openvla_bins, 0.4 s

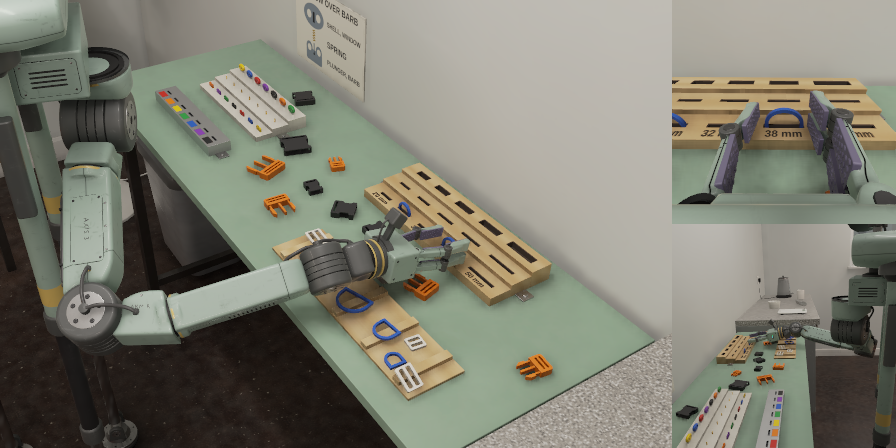R 188 31 1385, 83 -16 53, 53 51 -68, 55. Base. Camera 901, 0 -80 -60

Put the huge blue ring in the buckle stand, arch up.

117 126 117 123 123 135 116 128 128 128
